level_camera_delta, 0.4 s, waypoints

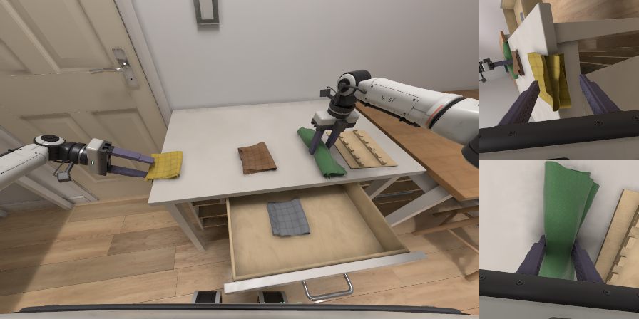R 313 445 450, 1 100 0, 99 -1 13, 47. L -337 458 369, 86 50 11, -50 86 -6, 80. Base. Head 0 48. Camera 1259, 0 74 67, 100 0 0

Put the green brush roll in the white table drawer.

R500500500500500500499 B500500501
